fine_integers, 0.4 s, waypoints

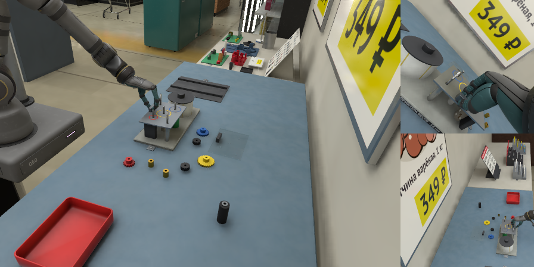R 400 258 92, 29 0 -96, 96 0 29, 6, tips 12 29 104, 18 47 106, 3 48 105. Base. Camera 759 -486 528, -20 81 -55, 95 29 9
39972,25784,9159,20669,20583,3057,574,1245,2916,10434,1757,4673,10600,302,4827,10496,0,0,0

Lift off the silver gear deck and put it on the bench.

39945,25792,11097,20663,20584,3059,0,1373,4279,9941,1653,3487,10130,365,4481,10336,-15,5,1
